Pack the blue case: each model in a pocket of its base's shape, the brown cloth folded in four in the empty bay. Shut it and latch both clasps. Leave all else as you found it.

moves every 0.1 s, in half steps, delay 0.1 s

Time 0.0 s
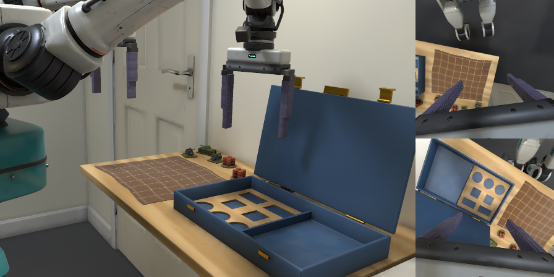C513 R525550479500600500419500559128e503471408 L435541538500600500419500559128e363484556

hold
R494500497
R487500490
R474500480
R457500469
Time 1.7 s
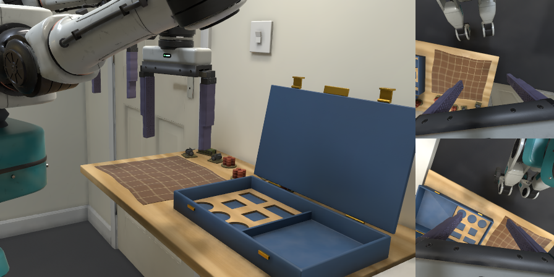C513 R485550449501600501419500559128e498487375 L435541538500600500419500559128e363484556

hold
hold
R501500501
R504502504503498500500
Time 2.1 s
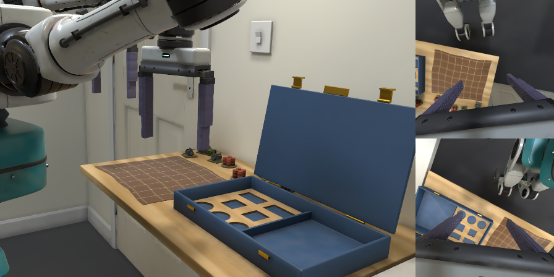C513 R485550449500600500419500559128e498486375 L435541538500600500419500559128e363484556

R509504514506496497500
R516506524510494496500
R520506534516492493500e500508494
R526504542520490491500e500510494
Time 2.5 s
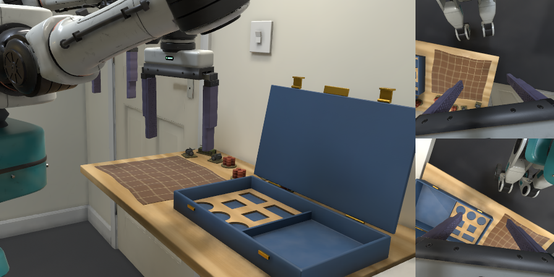C513 R488551454503600508417498555128e498488375 L435541538500600500419500559128e363484556

R531504551523488489500e501512496
R537502559527486484500e501514496
R541498566530482482500e501516493
R545492573531476477500e504520496
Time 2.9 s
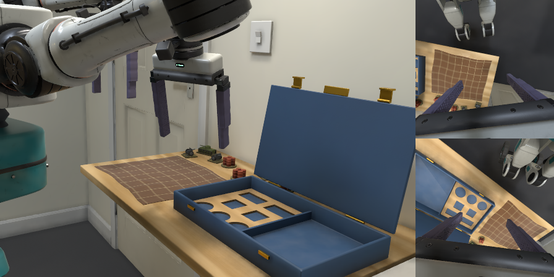C513 R496552466511595527411498545128e499490374 L435541538500600500419500559128e363484556

R547486580534474474500e506524497
R545478585537470469500e503522494
R541468586538466465500e503526494
R536460586538462459500e504530496
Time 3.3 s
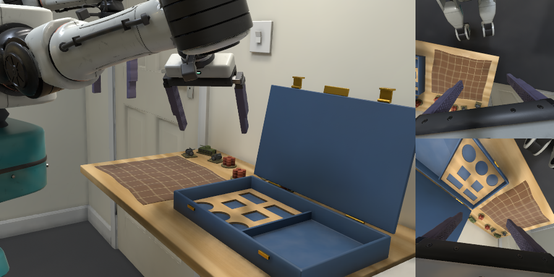C513 R506547484522581555403510524128e500495373 L435541538500600500419500559128e363484556

R529452588539460455500e504528496
R514442585539456449500
R496436581539452443500
R478432574538450439500
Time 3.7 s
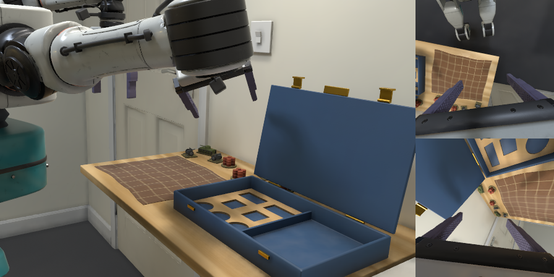C513 R509535503524552582410543499128e501501372 L435541538500600500419500559128e363484556

R458432565537448435500
R435438554538444431500
R411446538539442429500
R388454524538440428500
